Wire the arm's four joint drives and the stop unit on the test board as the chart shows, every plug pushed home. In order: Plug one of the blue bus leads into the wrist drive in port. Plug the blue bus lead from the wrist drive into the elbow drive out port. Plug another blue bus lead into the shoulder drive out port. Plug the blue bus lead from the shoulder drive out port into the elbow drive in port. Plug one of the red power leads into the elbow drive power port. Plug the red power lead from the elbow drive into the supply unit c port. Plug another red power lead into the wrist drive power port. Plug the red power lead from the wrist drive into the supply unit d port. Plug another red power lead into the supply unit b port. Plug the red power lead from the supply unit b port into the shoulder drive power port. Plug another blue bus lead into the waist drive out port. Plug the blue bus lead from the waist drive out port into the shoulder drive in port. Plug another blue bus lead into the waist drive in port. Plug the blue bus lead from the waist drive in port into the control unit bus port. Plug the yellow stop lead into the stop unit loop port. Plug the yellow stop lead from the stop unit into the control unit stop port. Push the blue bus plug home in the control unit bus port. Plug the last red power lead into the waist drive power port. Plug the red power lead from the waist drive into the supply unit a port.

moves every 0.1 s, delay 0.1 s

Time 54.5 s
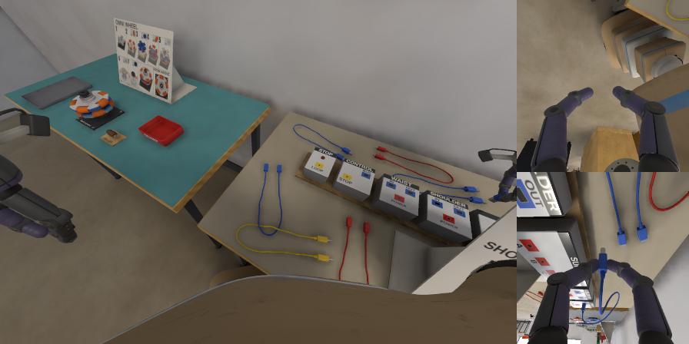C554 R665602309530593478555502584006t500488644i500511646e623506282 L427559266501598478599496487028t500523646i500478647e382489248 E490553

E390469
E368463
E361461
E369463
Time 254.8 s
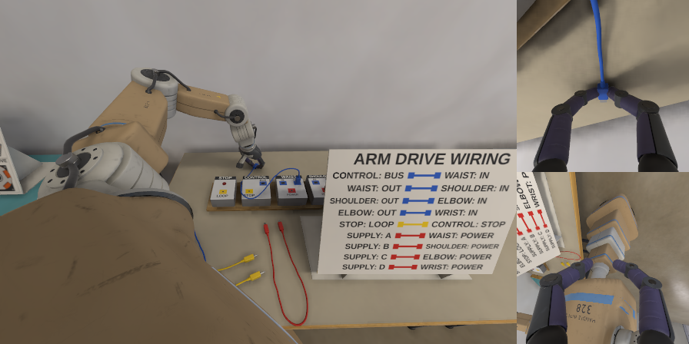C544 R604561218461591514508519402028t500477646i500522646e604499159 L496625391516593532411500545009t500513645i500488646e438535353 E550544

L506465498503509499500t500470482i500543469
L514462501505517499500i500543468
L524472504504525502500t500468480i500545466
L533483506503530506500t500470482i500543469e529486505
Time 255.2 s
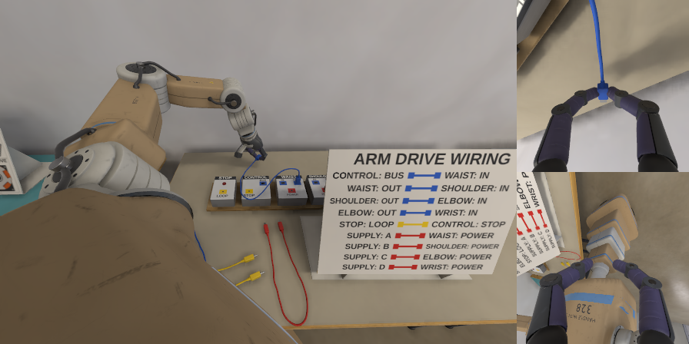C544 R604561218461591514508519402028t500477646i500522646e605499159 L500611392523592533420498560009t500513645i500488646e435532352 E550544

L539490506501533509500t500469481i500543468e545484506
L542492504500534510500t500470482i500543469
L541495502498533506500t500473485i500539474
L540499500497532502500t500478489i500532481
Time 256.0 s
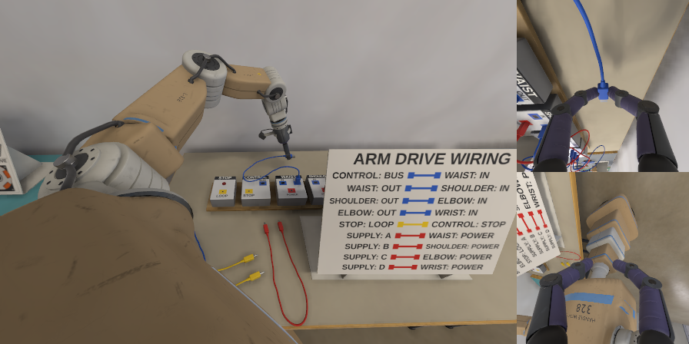C544 R603561218462591514508519402028t500477646i500522646e604499159 L530611392531595505496496600010t500514646i500488646e468528353 E550544

L507506493498509498500t500484493i500523489
hold
Li500523488
hold
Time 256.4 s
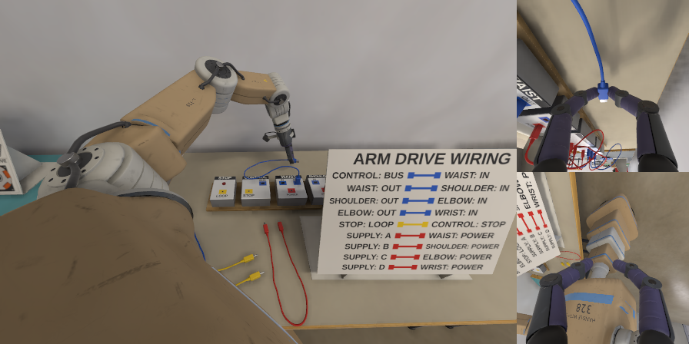C544 R603561218461591514508519402028t500477646i500522646e604499158 L534614390534594496512500599010t500514646i500488646e473531352 E550544

hold
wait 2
L498499499
hold
hold
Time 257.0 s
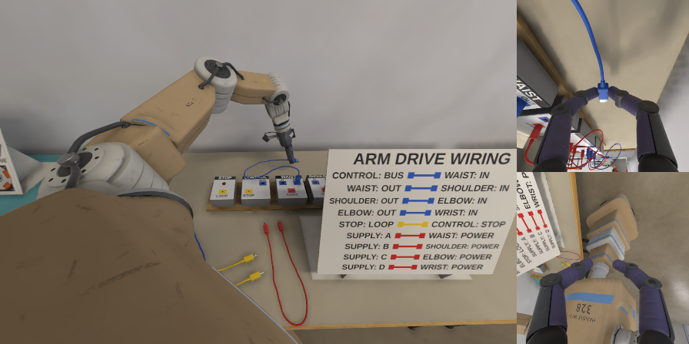C544 R603561218461591514508519402028t500477646i500522646e604499159 L534614390534594496511500599010t500514646i500488646e473531353 E550544

hold
L505507500500497500500
L512515502500494500500
L514517503500494500500
L513516503501494500500
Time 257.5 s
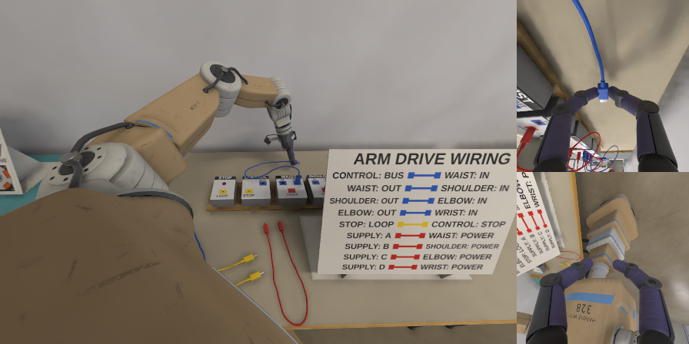C544 R603561218462591514508519402028t500477646i500522646e604499159 L537618391534594497507500600010t500514646i500488646e476534352 E550544

L510512502501495500500
L507508500501496499500
L504506500
L501504499500499500500t500488495i500518492
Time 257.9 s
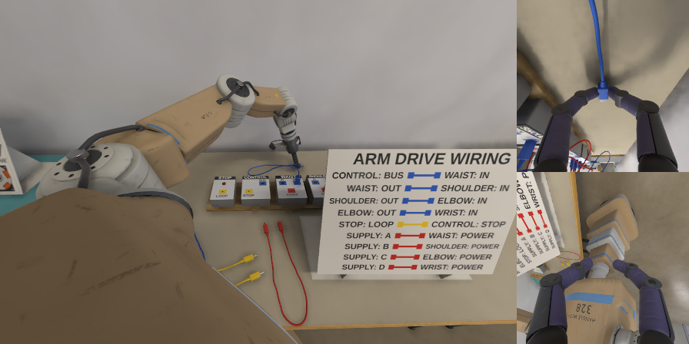C544 R603561218461591514508519402028t500477646i500522646e604499158 L541623392534594500500500600010t500514646i500488646e482539350 E550544

L499501499t500496499i500506498
Lt500501500i500499500
Lt500504500i500497500
Lt500506500i500496500
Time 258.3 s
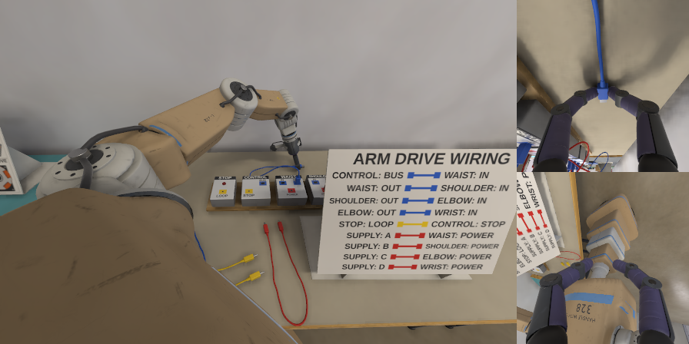C544 R603561218461591514508519402028t500477646i500522646e604499159 L542625392534594500499500600012t500514646i500486647e484541349 E550544

Lt500509500i500491500
Lt500510500i500490500
L498499498t500509500i500490500
Lt500507501i500492501
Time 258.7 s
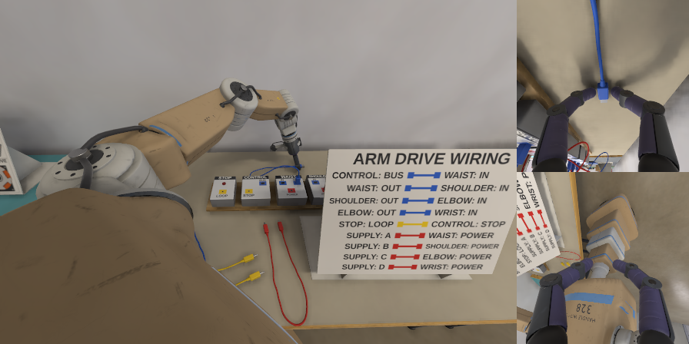C544 R603561218461591514508519402028t500477646i500522646e604499159 L543625392534594500499500600025t500522645i500480646e484541349 E550544

Li500496501
Lt500492498i500511497
Lt500481494i500526490
Lt500471488i500539480
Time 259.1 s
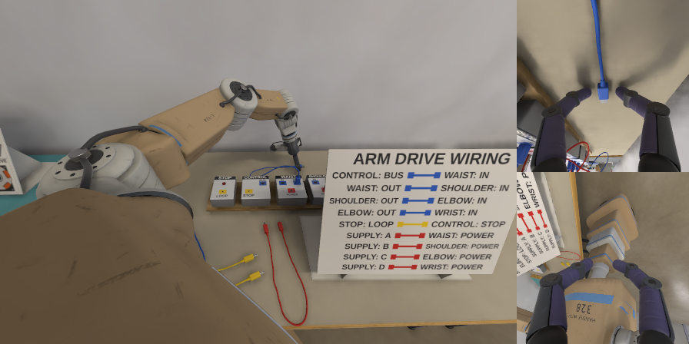C544 R603561218461591514508519402028t500477646i500522646e604499159 L542625392534594500499500600034t500527646i500476646e484540349 E550544

Lt500475488i500534480
Lt500482493i500524489
Lt500488496i500516494
L499497499t500494499i500507499
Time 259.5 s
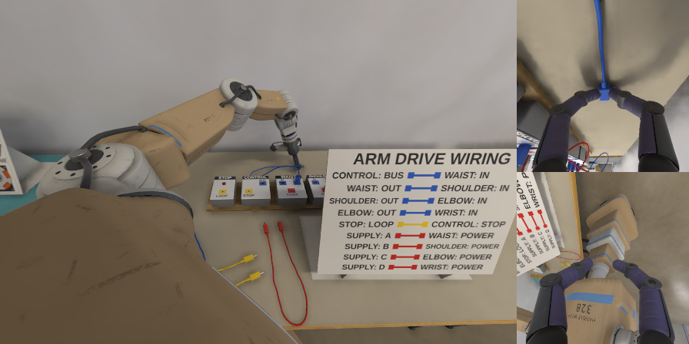C544 R603561218461591514508519402028t500477646i500522646e604499159 L542625392534594500499500600010t500516643i500490642e484541349 E550544

L498493499t500501501i500499501
L497488498t500506502i500492503
L496483498
L496480498i500492502
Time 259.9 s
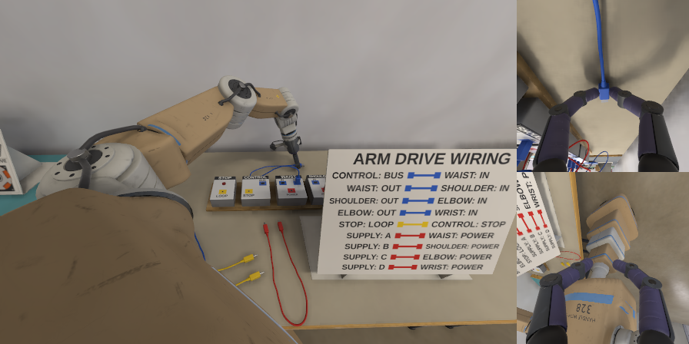C544 R603561218461591514508519402028t500477646i500522646e604499158 L542624392534594500499500600013t500517645i500487644e483539350 E550544

L496479498t500503501i500494501
L496482498
L497488498t500501500
hold
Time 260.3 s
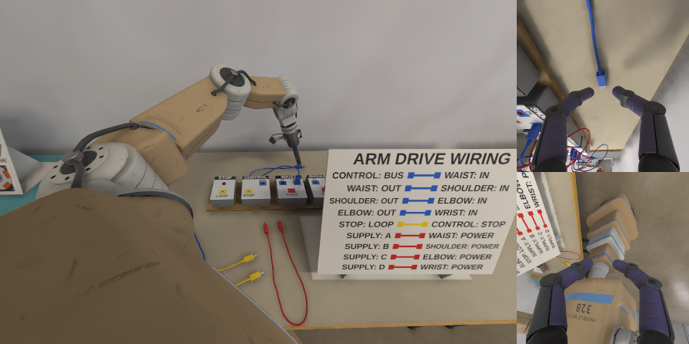C544 R603561218461591514508519402028t500477646i500522646e604499159 L541616392534594501499500600027t500522646i500479646e480534351 E550544

hold
hold
L499495500498494497500
L499491501495486495500
